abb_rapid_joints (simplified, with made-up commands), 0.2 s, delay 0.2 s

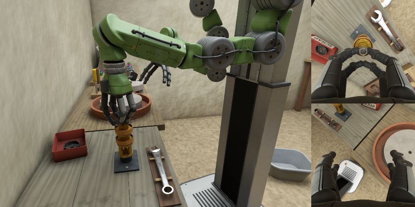R joints 32 -30 14 148 154 149 169, 329 -192 185, 46 34 -82, 50 -86 -9, 126, tips 18 -74 147, 18 74 147, -18 74 147, -18 -74 147. L joints -8 8 66 34 127 139 77, 574 134 164, 0 0 -100, -53 85 0, 13, tips 19 14 147, 18 -15 146, -18 -5 142, -18 6 142. Torso joints 745. Base. Camera 670 680 425, -35 -87 -36, -93 37 -1
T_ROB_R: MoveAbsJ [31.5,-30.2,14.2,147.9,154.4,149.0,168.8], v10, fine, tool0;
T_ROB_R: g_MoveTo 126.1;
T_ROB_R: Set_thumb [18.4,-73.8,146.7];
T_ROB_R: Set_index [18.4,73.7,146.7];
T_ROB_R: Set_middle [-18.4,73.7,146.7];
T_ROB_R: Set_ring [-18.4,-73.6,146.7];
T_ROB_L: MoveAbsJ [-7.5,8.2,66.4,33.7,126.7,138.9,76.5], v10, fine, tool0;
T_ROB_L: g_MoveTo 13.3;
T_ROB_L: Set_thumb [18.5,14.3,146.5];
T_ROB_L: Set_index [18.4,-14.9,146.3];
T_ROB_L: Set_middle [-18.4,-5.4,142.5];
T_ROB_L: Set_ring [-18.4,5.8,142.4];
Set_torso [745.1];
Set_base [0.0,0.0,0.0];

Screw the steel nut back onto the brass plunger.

T_ROB_R: MoveAbsJ [31.7,-30.2,13.0,148.0,155.8,147.1,169.6], v30, fine, tool0;
T_ROB_L: MoveAbsJ [-9.3,7.9,71.9,24.8,131.4,132.0,31.8], v200, fine, tool0;
T_ROB_L: g_MoveTo 0.0;
T_ROB_L: Set_thumb [18.4,-1.6,139.5];
T_ROB_L: Set_index [18.4,6.8,136.3];
T_ROB_L: Set_middle [-18.4,6.0,137.0];
T_ROB_L: Set_ring [-18.4,-5.6,137.0];
Set_torso [749.7];
Set_base [0.1,0.0,0.0];
